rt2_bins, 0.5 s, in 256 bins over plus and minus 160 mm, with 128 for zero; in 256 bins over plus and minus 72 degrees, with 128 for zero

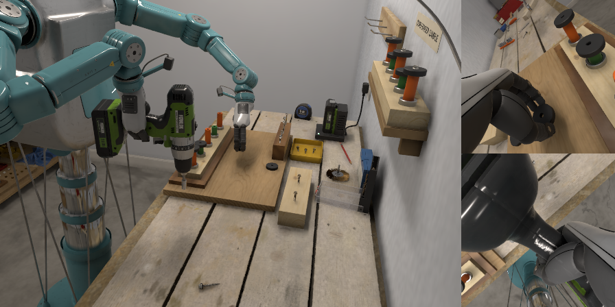R 346 -183 257, -8 73 -67, 7 -67 -74, 0, tips 14 58 109, 21 44 88, 5 37 78. L 506 165 85, 1 1 -100, -23 97 0, 33, tips 15 -24 124, 22 -71 125, 4 -72 125. Base. Camera 748 -1034 648, -20 88 -44, 97 24 3

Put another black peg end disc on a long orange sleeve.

0 128 128 128 128 128 128 255 128 128 128 128 128 128 128 128 128 58 142 173 128 128 121 207 128 128 128 128 128 128 128 128 128 128 128 128
